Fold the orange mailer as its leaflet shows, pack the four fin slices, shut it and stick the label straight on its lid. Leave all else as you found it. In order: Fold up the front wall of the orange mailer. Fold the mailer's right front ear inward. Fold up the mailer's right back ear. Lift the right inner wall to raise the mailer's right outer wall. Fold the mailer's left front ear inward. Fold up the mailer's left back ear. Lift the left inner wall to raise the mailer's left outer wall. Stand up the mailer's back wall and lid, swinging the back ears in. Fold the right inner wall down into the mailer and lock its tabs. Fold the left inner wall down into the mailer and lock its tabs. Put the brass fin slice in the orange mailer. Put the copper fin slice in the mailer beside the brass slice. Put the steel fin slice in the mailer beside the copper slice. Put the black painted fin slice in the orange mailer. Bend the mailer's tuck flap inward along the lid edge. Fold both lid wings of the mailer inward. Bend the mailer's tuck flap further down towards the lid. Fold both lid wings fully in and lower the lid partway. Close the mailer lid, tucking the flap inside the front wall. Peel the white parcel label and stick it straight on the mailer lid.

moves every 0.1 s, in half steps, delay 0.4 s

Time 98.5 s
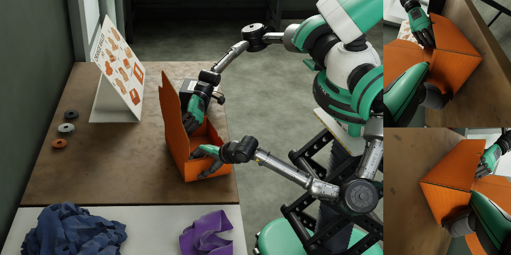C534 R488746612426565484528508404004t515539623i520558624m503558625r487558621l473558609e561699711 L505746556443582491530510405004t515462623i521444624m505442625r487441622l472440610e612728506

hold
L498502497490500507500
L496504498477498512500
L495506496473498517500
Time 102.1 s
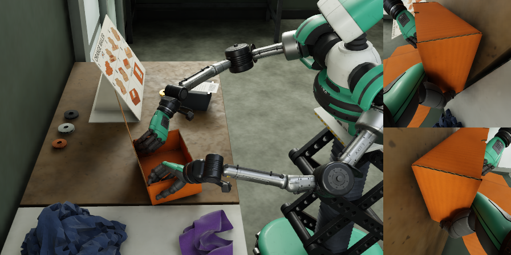C534 R458745583425564487524509403004t515535624i521553623m505554623r488554620l473558609e542704672 L473742528428566478528498404004t521461623i520443625m504443625r488443619l472444609e594718512

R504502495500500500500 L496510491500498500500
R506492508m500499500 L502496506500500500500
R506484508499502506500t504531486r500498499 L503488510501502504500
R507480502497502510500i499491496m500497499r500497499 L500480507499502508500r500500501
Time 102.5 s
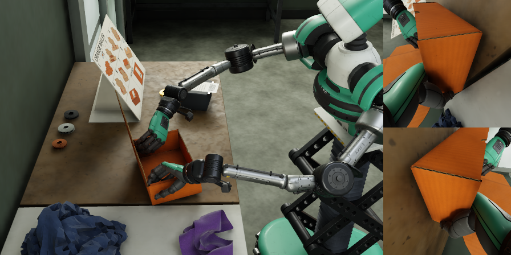C534 R457745583425564486525508403005t515534624i521553623m504554623r488554620l473558609e542704671 L473742528429566478528498404004t516461623i520442625m504442625r488443618l472444609e594718512

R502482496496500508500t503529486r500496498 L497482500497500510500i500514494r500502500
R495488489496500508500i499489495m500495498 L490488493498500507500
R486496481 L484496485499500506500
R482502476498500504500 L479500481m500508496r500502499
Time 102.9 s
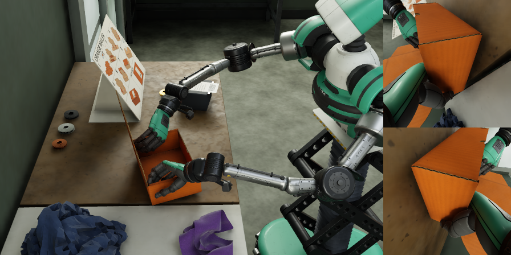C534 R458743584424563487524509403005t516537623i521556624m504556625r488556622l473558609e542703675 L473741528428565477528498404004t516461623i520442625m504442625r488440620l472444609e595719510

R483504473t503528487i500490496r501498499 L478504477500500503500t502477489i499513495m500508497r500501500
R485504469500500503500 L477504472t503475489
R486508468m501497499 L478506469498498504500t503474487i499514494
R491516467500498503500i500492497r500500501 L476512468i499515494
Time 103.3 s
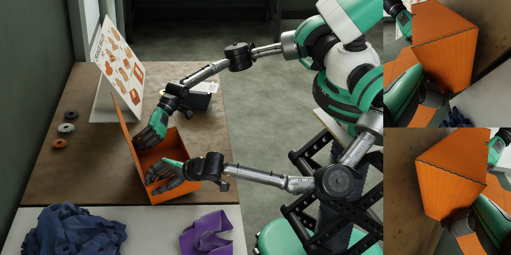C534 R455741583421559486523508403004t516537623i520555623m504556624r487554621l473558609e542703674 L471738527424561477528498404004t516461623i521442625m504442625r488442620l472444609e595718511

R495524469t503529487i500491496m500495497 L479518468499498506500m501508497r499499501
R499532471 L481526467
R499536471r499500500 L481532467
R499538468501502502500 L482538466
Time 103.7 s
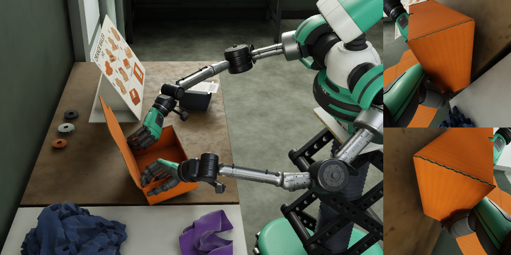C534 R451740582420558487522508403005t515535624i520554623m505555624r488553620l473558609e541703669 L468738526424561478527498404003t516460623i522442625m504442624r489443620l472444609e591716513

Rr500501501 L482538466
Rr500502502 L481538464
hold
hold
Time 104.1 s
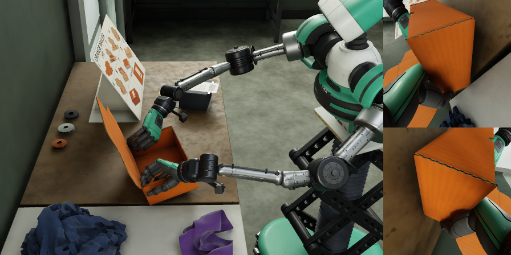C534 R451741582420558485524507403005t515533624i520552622m504553623r488551619l473558609e541704666 L468738526424561478527498404003t516460623i522442625m504442623r489444619l472444609e590716514

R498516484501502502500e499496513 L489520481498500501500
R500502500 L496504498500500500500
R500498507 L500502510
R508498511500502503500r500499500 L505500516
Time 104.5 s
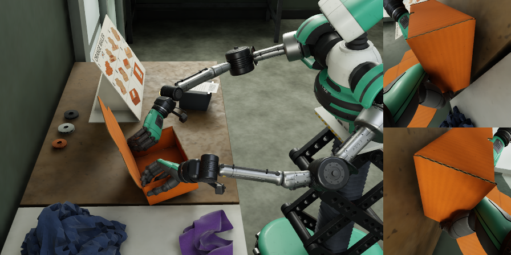C534 R451742581420558484525506403005t515532624i520551622m504552622r488550618l473558609e541704666 L468739526423560478527498404004t516460623i522442625m504442623r489444618l472444609e590716514

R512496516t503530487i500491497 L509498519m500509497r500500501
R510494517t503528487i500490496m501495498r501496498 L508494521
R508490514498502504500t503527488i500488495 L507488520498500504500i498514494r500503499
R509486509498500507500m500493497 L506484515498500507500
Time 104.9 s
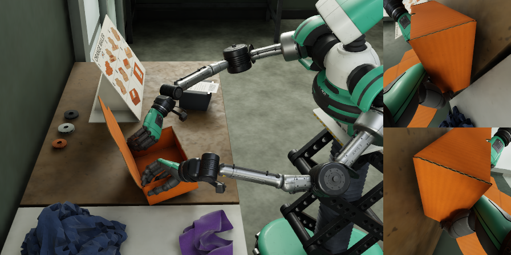C534 R452741582421559484525507403004t515534624i520553623m504554623r488553621l473558609e541703671 L469738527424561477527498404004t516460623i522442625m504442625r488443620l472444609e592717513

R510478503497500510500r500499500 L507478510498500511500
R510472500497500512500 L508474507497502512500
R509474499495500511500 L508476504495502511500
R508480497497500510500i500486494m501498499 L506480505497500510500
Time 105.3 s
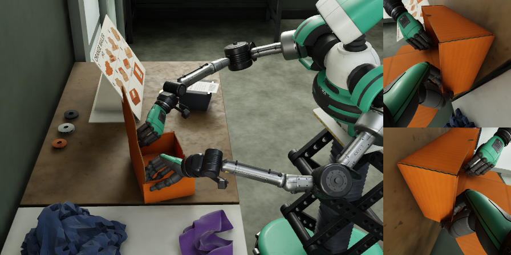C534 R453739586419557484524506403004t515536624i520555624m505555624r488551620l473558609e542703676 L470736530423559477527498404004t516461623i521442625m504442625r488444620l472444609e594718512

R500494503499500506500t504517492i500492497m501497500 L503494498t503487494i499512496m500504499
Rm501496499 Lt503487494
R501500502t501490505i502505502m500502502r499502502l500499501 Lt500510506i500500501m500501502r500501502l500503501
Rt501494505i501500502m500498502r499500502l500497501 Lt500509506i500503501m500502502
